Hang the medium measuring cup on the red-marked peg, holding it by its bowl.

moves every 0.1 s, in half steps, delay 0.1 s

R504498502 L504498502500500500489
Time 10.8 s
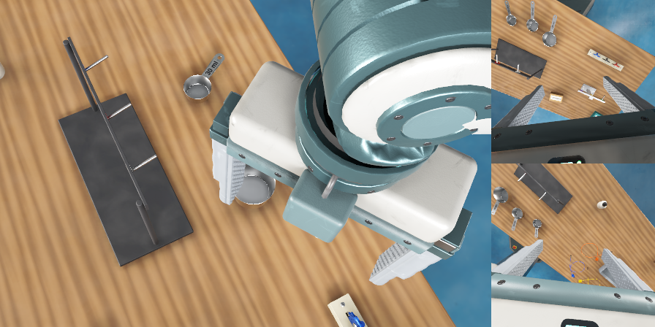C567 R442609384500600500412500548128e455562465 L514607277500600500588500452128e597556291

L501508512499502502500
L500522529498504504485
L499546552496506505500
L495566575493508506489
L493582589492510508500e509496500
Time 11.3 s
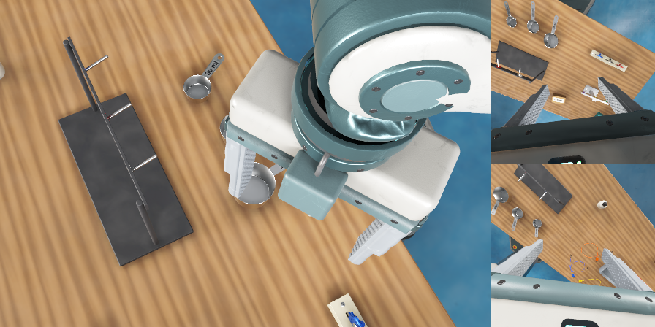C567 R442609384500600500412500548128e455562465 L513612283498600499587501450096e599556290

L492588597492512508489
L492590597494512508500
L492590597494512508500
L493590595492512508500e473500512
L490592596492512508500e462498521
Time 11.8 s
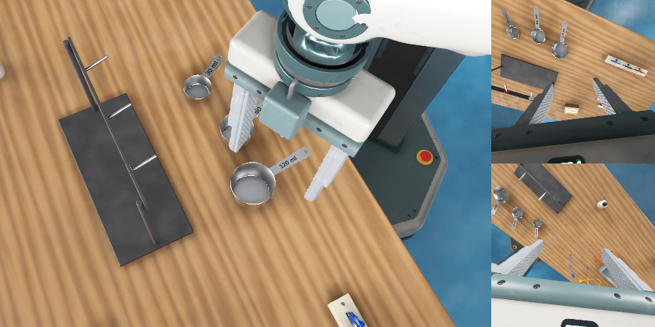C567 R442609384500600500412500548128e455562465 L511631303493599492582502443084e599555291

L490592596492514508500e453500527
L491594594492514508500e447504531
L492594593492512508500e438506536
L491596590493512506500e430506543
L491596590493512506500
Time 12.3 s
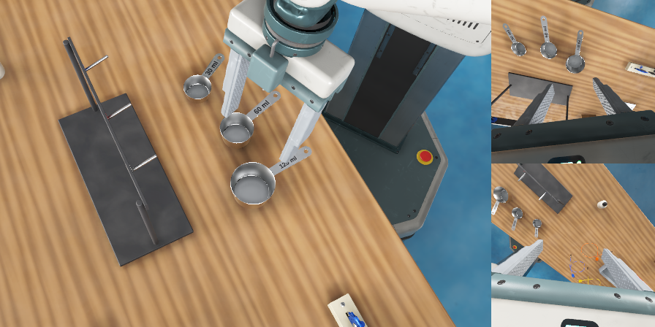C567 R442609384500600500412500548128e455562465 L508652324487598486576501436084e589554297

L490598587492512508500
L489600583493512506500
L489598574494510504500
L490588557497506503500e426530553
L493572536
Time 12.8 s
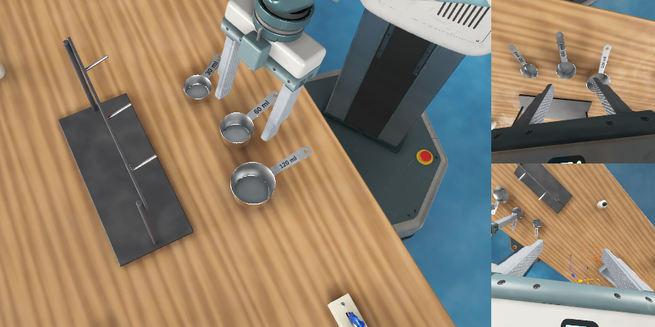C567 R442609384500600500412500548128e455562465 L504674341483597482571500429084e572558309

L496548520
hold
hold
L502500501
hold
hold
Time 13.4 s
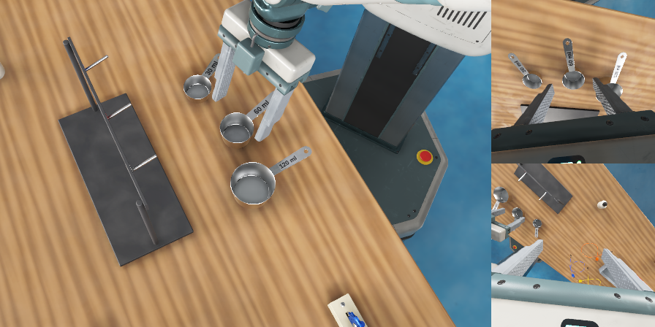C567 R442609384500600500412500548128e455562465 L503682345482597482570500429084e564561314

hold
hold
L504496500
L506496501
hold
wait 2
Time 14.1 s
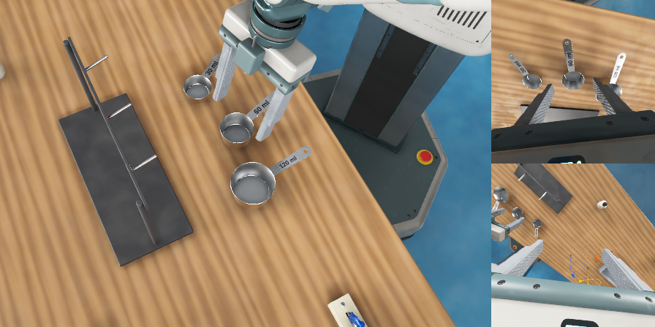C567 R442609384500600500412500548128e455562465 L504682345482597482570500429084e564561314

L499516497e489524486
L496534494e479548469
L493550490e473570457
L491554490e474576456
L492546492e478572462
L496534494499500502485e484556471
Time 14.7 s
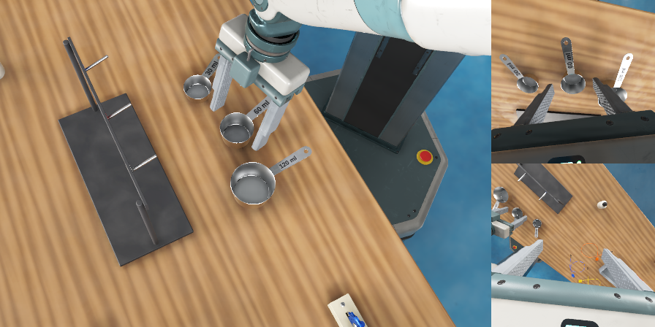C567 R442609384500600500412500548128e455562465 L502690343482597482570500429084e561571308

L499520497e489534484
L501510498e494518493
hold
hold
hold
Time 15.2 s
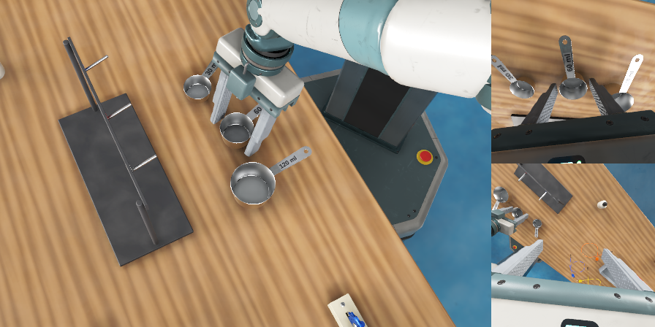C567 R442609384500600500412500548128e455562465 L501695342481597482570500429069e559578304

L502498501500498500469
hold
hold
hold
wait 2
L502484501501490507500
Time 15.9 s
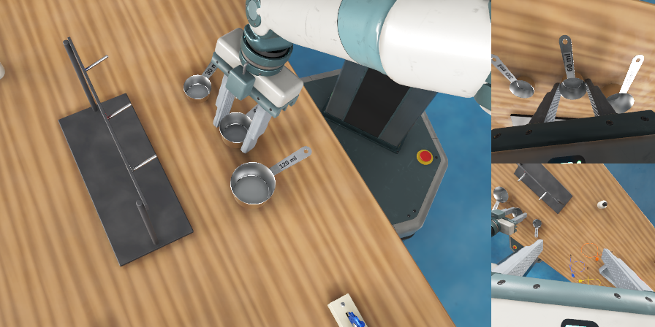C567 R442609384500600500412500548128e455562465 L501695342482597482571500430053e559578304

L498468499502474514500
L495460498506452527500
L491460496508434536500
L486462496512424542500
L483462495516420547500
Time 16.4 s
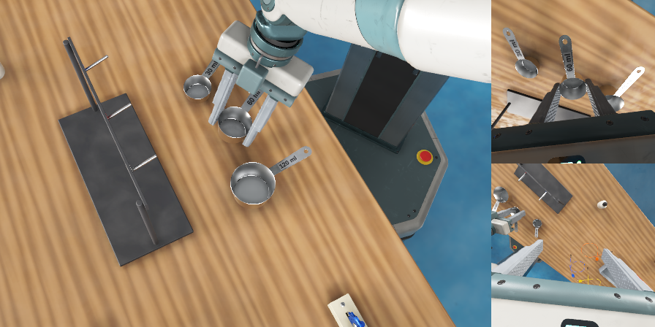C567 R442609384500600500412500548128e455562465 L500688342472593478587515454053e561574305

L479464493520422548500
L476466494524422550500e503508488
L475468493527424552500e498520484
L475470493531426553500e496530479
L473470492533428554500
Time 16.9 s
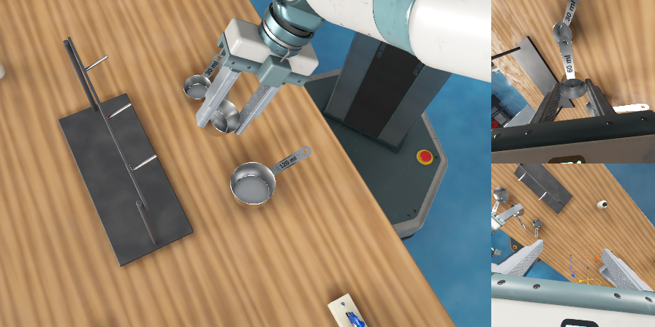C567 R442609384500600500412500548128e455562465 L494681340455584470585550513053e562573303

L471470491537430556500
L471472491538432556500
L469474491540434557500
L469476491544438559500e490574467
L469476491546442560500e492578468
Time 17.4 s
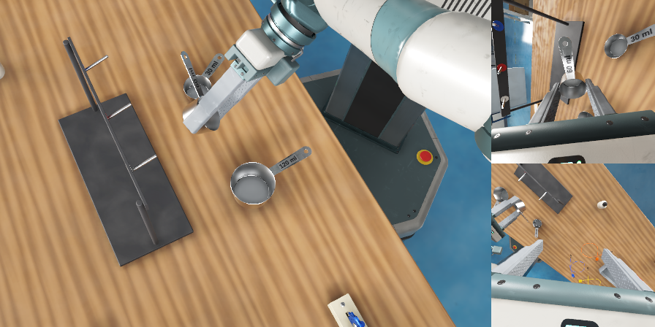C567 R442609384500600500412500548128e455562465 L488676338441573465545566560053e561584296

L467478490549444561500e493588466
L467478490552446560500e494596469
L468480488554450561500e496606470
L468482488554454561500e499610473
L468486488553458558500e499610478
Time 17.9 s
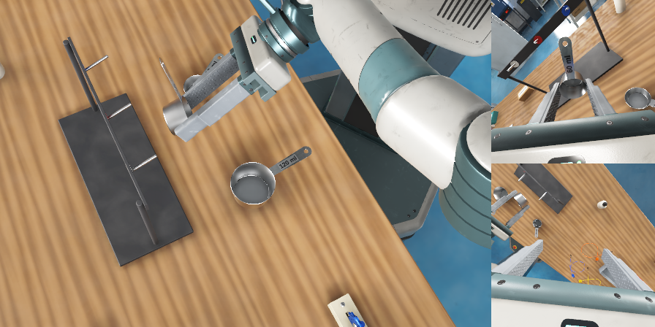C567 R442609384500600500412500548128e455562465 L480671335426555460482540590053e560603289

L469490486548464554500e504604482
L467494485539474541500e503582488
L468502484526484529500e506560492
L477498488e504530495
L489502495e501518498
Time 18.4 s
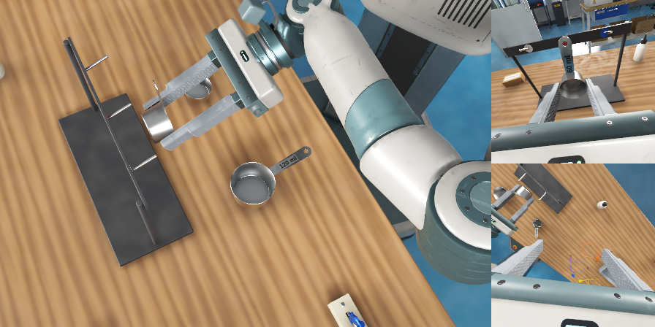C567 R442609384500600500412500548128e455562465 L472670332420542458454502589053e561623285

L498498499501500503500e500506500
hold
hold
hold
L492500494
L481502489
